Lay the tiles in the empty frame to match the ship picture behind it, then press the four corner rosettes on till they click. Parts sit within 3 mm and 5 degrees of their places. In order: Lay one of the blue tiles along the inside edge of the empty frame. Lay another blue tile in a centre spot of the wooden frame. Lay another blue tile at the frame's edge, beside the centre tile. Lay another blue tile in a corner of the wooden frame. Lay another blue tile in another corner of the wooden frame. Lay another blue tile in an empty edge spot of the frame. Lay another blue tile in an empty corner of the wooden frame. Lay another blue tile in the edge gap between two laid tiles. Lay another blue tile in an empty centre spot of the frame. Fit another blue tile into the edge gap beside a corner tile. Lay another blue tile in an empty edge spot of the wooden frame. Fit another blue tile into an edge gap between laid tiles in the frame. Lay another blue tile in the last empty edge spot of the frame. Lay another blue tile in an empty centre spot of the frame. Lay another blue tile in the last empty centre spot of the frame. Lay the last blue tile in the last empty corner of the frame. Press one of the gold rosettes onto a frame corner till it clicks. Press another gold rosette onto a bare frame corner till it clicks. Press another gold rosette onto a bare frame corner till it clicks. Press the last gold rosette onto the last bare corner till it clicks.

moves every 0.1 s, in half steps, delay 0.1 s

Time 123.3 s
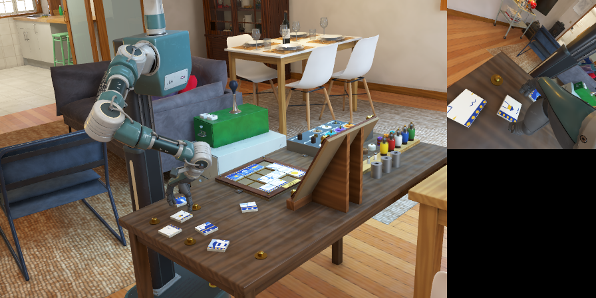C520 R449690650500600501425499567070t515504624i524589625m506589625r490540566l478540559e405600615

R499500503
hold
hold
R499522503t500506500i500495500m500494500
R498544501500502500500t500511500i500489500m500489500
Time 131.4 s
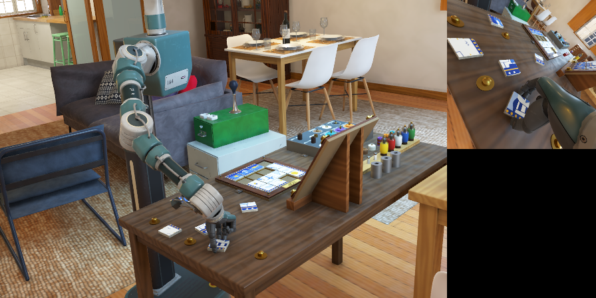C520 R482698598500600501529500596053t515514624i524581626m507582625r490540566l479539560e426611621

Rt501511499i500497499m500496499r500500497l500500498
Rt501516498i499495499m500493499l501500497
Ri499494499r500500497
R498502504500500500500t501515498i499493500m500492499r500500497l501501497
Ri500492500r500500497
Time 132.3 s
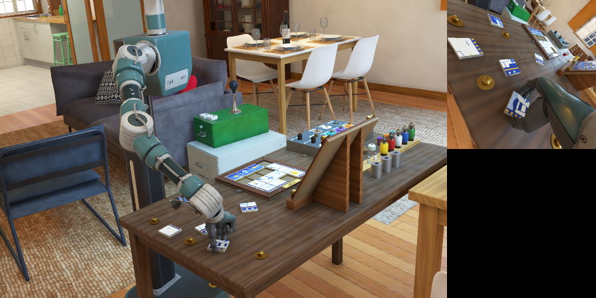C520 R482698598499600501529500596050t515515624i524581626m507581625r490540560l479540555e426611621

R510436558499508498500
R519446600500512500500
R524468626500516500500t501515498r499501499l500501498
R529490640500518500500e463494499
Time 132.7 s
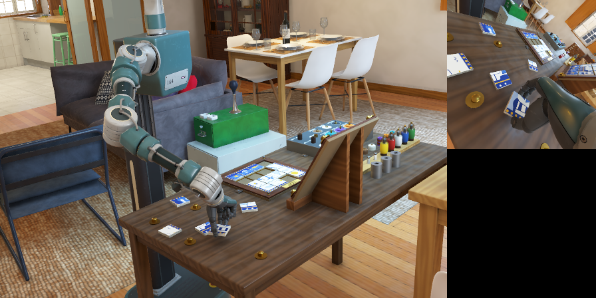C520 R484688608500600500534500594050t515515624i524580625m507581625r490541558l479541553e414605617

R531498643502518499500e478498500
R531498643502518499500r500501499
R528498642502518499500
R528498642500520500500
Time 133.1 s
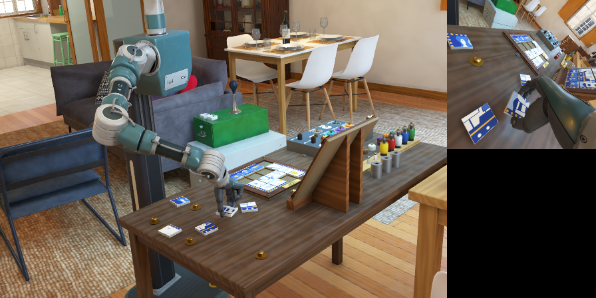C520 R489687635499600500545501589050t515515624i524580625m507581625r490542557l478541551e409604617

R528500642500520500500
R530498641502518499500e536518507
R527500641502518499500
R527498641502520499500
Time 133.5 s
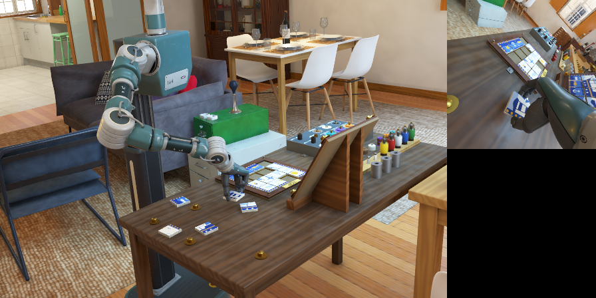C520 R496687667499600500557501582050t515515624i524580625m507581625r490542556l478541551e416609618

R527500644500520500500
R528500638500518500500
R528502631500518500500
R524508614500516500500
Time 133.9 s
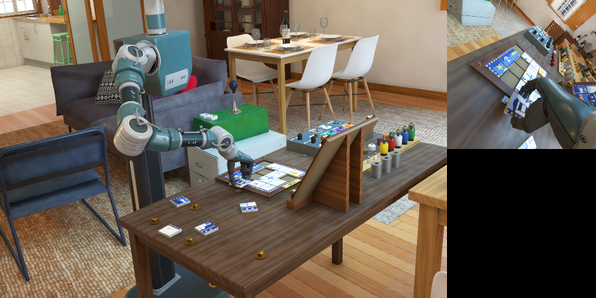C520 R501687691499600500566501575050t515515624i524580625m507581625r490542556l478541551e424617624

R518518594500514500500
R513526562
R506532530501504497500
R501526509
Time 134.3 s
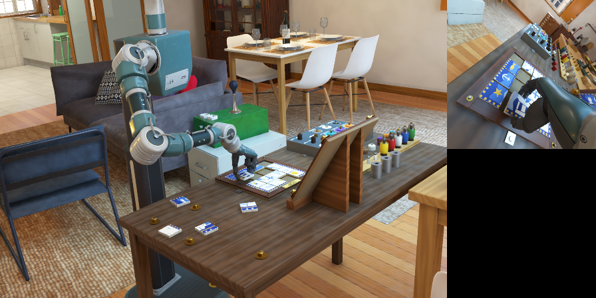C520 R505690710499600500572501569050t515515624i524580625m507581625r490542556l478541551e432629634

R497514502500500500500
hold
hold
hold
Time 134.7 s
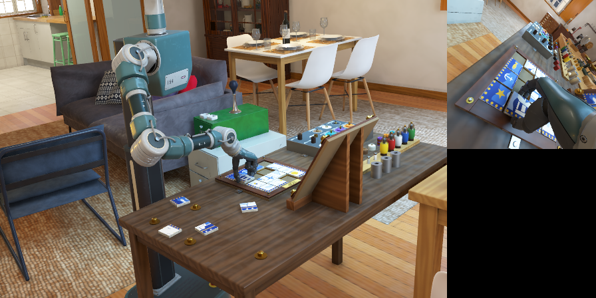C520 R505693711499600500573501569050t515515624i524580625m507581625r490542556l478541551e432631636

R502502503t500508499i500496500m500496500
Rt499500500i500499500m500499500
R502504503t500499500i500501500m500501500
Rt500498500i500502500m500502500
R499498503t500499500i500503500m500503500
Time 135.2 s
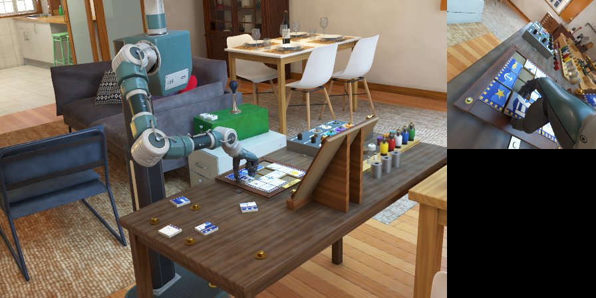C520 R505694711499600500573501569053t515513624i524581625m507582625r490542556l478541551e432631636

R498490501t500498500i500503500m500503500
R494474494500496500500t500491500i500508500m500507500r500500503l500500502
R485458481500488500500i500506500m500505500r500499504l500499503
R462462451500472500500r500497505l501498506
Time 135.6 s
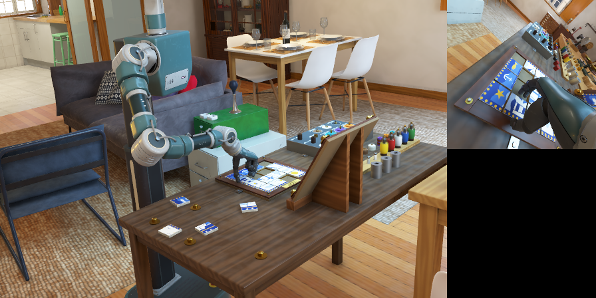C520 R505692711499600500572501570060t515511624i524586625m507586625r490542557l478541551e432630635

R440478422500456500500m499501500r500499506
R427492402500446500500l500500503
R422498398500444500500r500501503l500500502
R422500398500444500500r500500502l500500502
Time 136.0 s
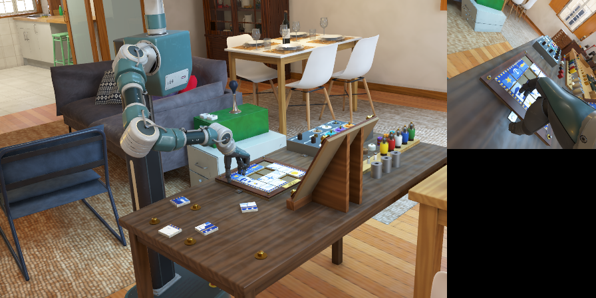C520 R493687694500600500547500588070t515504624i524590625m506589625r490541564l478540557e423612621

R422502398499442503500
R423500397499442503500
R421500397501440502500r500500501l500500501
R421500397500440500500
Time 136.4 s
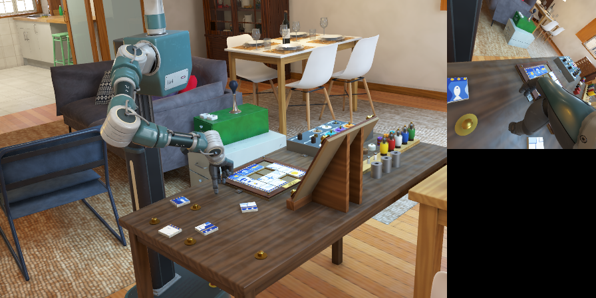C520 R477686674500600500510500599070t515504624i524590625m506589625r490540565l478540559e411604616

R421500397498442501500e463470491
R421500397498442501500e468470492
R421500397499442503500e474472493
R421502397499442503500
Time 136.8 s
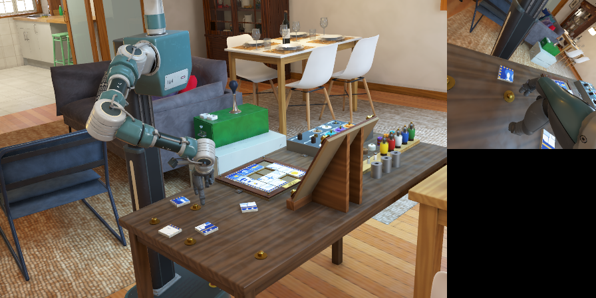C520 R462686653500600500470500595070t515504624i524590625m506589625r490540566l478540560e404598615

R422502398499442503500
R425504403498444501500
R433506415498450501500
R449516435498464501500
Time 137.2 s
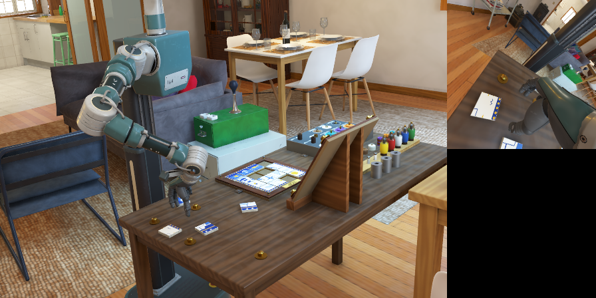C520 R449687635500600501440499580070t515504624i524590625m506589625r490540566l478540560e400595614

R468524459498476501500
R482520481
hold
R498500501498498501500
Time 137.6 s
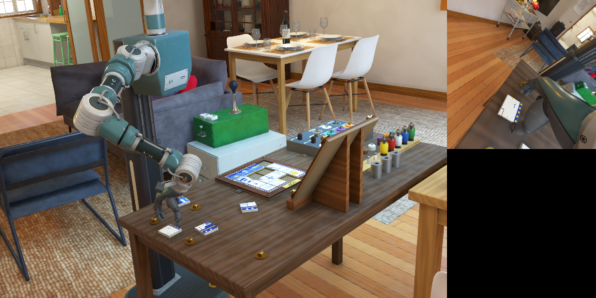C520 R442690625500600501426499568070t515504624i524590625m506589625r490540566l478540560e398595615

hold
hold
R499522503t500506500i500495500m500494500
R498544501500502500500t500511500i500489500m500489500e520516501
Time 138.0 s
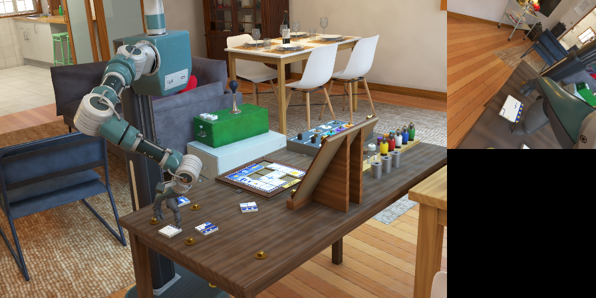C520 R441691625500600501426499567070t515504624i524590625m506589625r490540566l478540560e398595615

R497546502t500504500i500498500m500498500
R501526502t500508500i500496500m500497499r500500498l501500498
R501510504t500502500i500497500m500496500r500499500l501500500
R499502503t500503500m500495500r500499500
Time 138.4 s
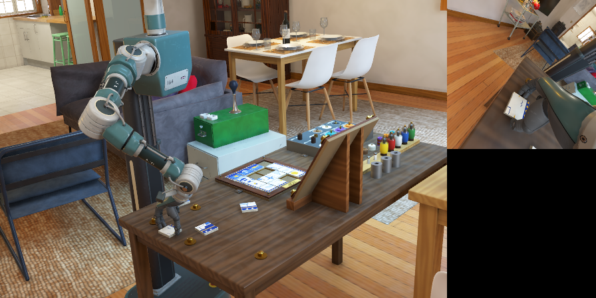C520 R441698625499600501426499568057t515512624i524584626m506584625r490540566l478539559e402598615

Rt500501500i500499500m501500500r500500501
Rt500507500i500499500m500499500r500501499l500500499
Rt501513498i499496499m500497499r500500497l500500497
Rt501515498i499494499m500494499r500500497
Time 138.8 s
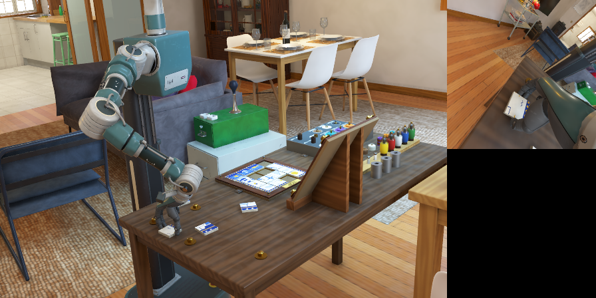C520 R441698625499600501426499568053t515513625i524581626m506581625r490540565l479540559e402598615

Rt501513498r500500497
Rt501514498i500492499m500491498r500500497l501501498
Rr500500497l501501498
R499490503i500492500m500491499r500500497l500501498
R499470503
